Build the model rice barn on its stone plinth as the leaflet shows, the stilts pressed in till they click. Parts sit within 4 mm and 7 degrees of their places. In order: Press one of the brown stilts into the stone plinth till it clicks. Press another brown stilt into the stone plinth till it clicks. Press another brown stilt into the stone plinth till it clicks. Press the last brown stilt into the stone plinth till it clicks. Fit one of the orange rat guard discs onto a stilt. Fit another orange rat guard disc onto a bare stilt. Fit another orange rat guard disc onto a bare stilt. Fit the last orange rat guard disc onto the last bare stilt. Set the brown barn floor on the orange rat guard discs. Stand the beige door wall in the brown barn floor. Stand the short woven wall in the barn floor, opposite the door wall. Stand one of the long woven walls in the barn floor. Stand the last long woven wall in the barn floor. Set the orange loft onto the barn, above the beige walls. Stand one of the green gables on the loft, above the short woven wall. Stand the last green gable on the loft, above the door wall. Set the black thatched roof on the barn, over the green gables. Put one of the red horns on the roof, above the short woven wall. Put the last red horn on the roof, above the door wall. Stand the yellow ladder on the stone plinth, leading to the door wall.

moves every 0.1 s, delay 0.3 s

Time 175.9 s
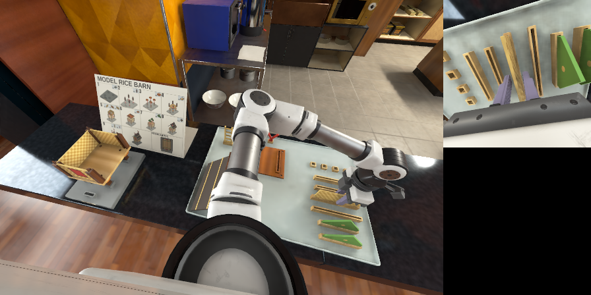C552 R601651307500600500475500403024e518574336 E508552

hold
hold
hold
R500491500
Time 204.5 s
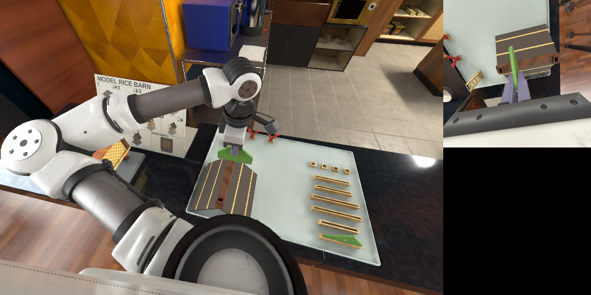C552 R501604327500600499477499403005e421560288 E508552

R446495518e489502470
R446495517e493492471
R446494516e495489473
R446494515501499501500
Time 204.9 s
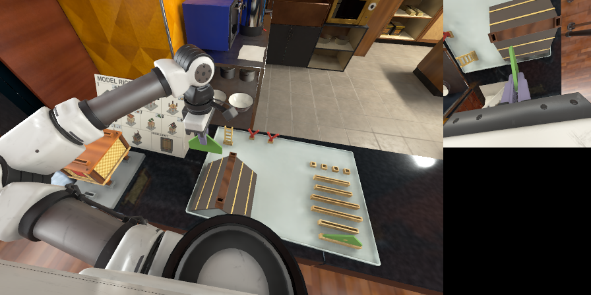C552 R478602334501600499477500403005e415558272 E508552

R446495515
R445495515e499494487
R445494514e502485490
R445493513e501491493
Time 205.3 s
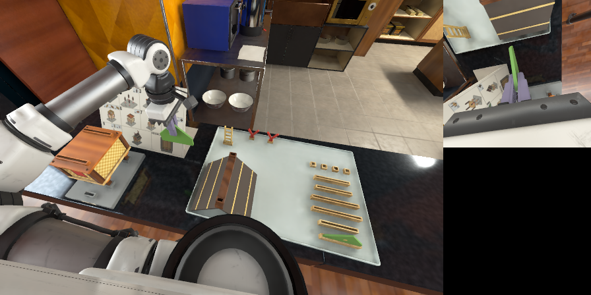C552 R455599341501600500477500403005e413557263 E508552

R446494513e500500500
R446496513e500502504
R445496513
R445495512
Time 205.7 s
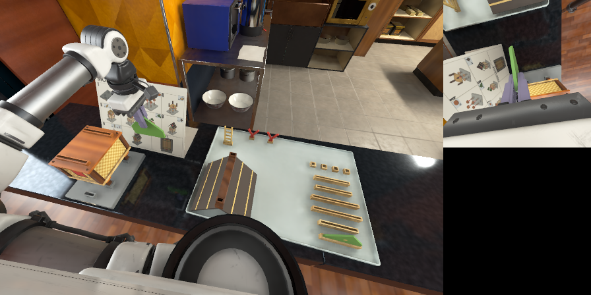C552 R431597347501600500477500403005e413554260 E508552

R445496511
R445497510500499501500
R447498510
R454502509
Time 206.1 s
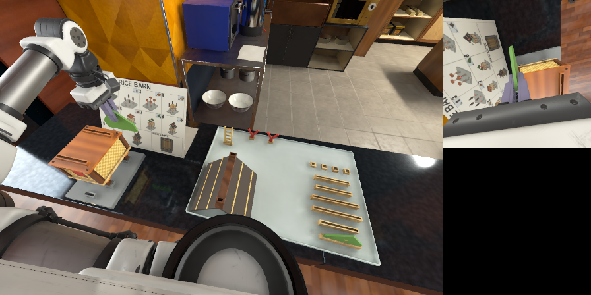C552 R407595351501600500477500403005e414555264 E508552

R463507507
R477513505
R489517503
R497513502
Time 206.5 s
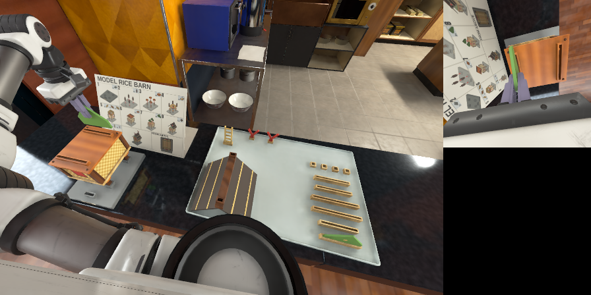C552 R387595355501600500478500402005e415556271 E508552

R500505501500500500500
hold
hold
R500504501
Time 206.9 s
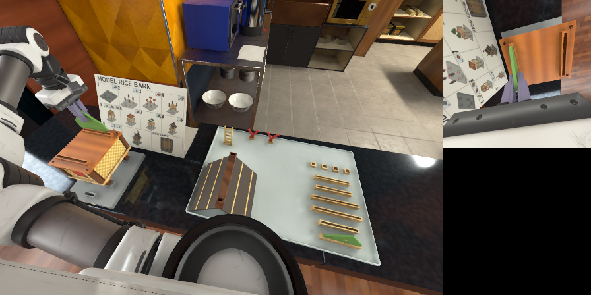C552 R384600355500600500478500402005e415558272 E508552

R499508501500501500500
R499510501
R500510500
R500510500
R500509500
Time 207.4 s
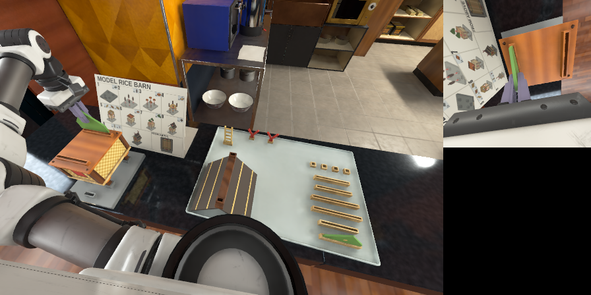C552 R384603356500600500477500403005e415559273 E508552

hold
R500502500
R500500500
hold
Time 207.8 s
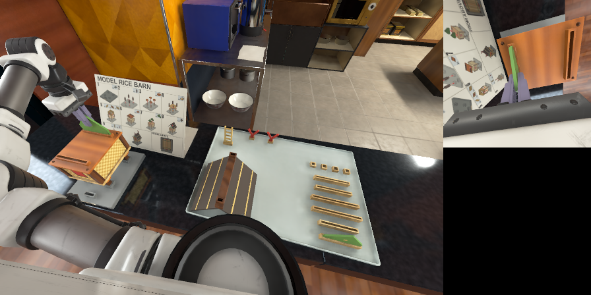C552 R384607356500600500477500403005e414561272 E508552

R500500500500500500519
hold
hold
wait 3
R500498500
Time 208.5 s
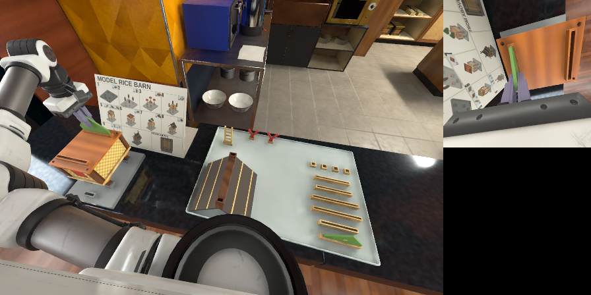C552 R384607356501600500477500403016e414561272 E508552

R500489500
R500478500
R501470500
R502468500
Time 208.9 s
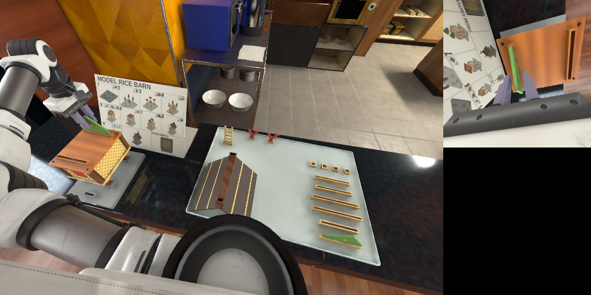C552 R384606356501600500477500403024e415560272 E508552

R506471500
R514478500
R528487500
R541496499
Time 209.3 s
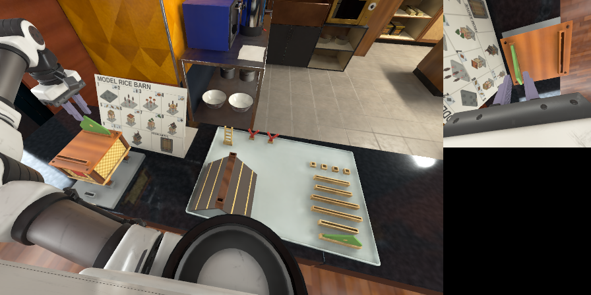C552 R384594356500600500477500403024e416554274 E508552

R550502498
R554506497
R555509495
R555511494
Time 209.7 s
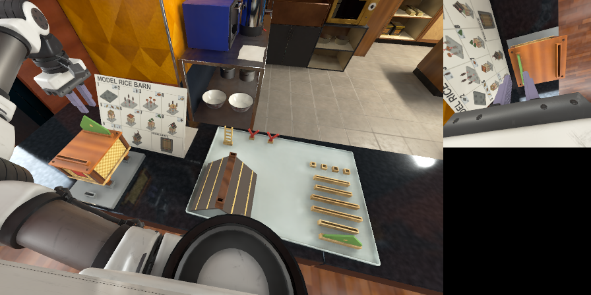C552 R398589355500600500477500403024e416552269 E508552

R554512493
R555513493500501499500
R555513492
R554512490
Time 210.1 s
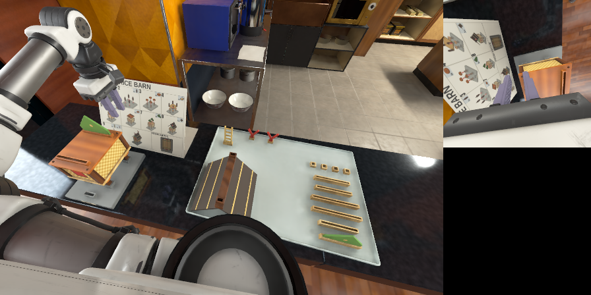C552 R421593353500600500477500403024e415552265 E508552

R554511489
R554512488
R554512487
R553512486
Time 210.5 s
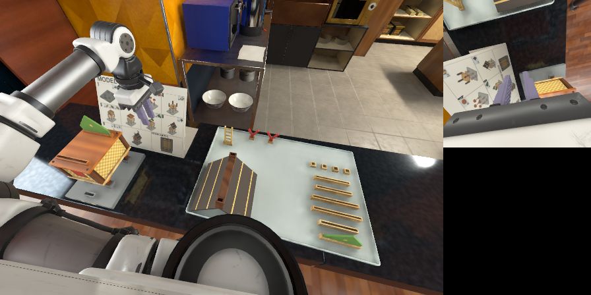C552 R444598349500600500477500403024e415553266 E508552

R552512485
R552512484
R552512483
R552512482501500499500
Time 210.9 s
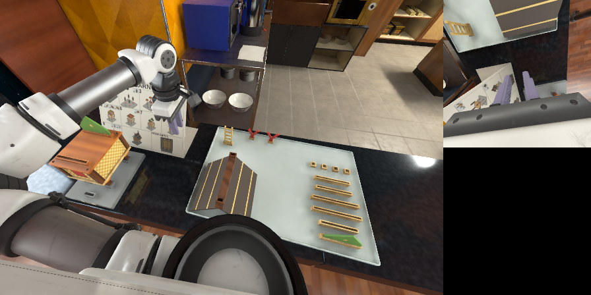C552 R467603344500600500477500403024e416552271 E508552

R552511481
R551511480e516491528
R551512479
R550512478
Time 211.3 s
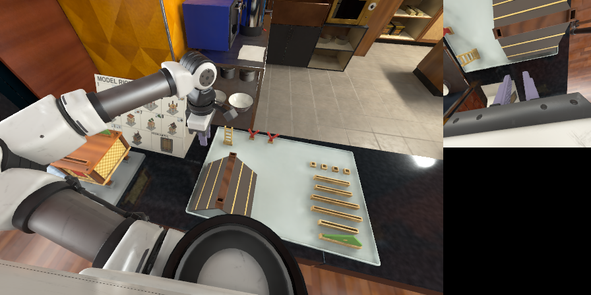C552 R490609336500600501477501403024e420551281 E508552

R550512477
R550511477
R549512475499501499500e532505541
R549512474e536514544
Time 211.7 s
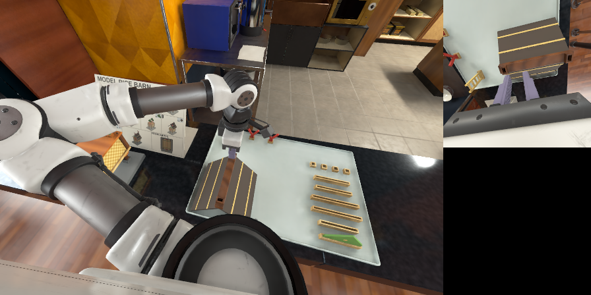C552 R511614327500600501477501403024e430547296 E508552

R548512473e542509542
R548512473e549500538
R547512472e554497534
R547511471e557498530
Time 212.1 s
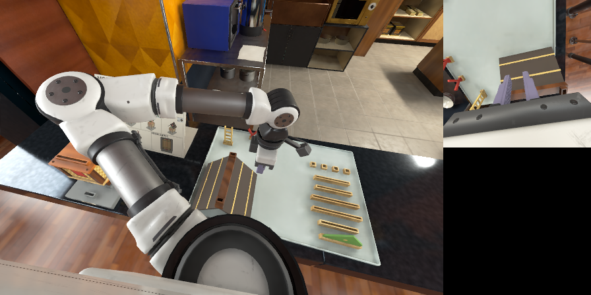C552 R532619316500600500476500403024e446549314 E508552

R546511470
R546512469
R545512469
R545512468
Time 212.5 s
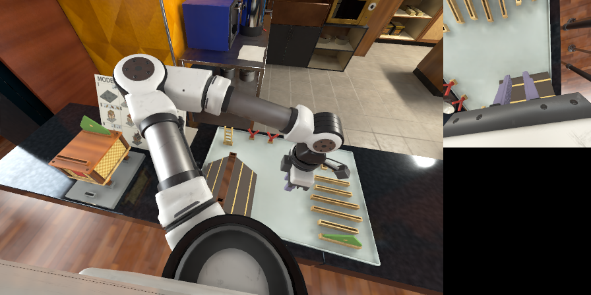C552 R552624304500600500476500403024e470547327 E508552

R544512467
R543512467
R541512468
R538512470500501500500
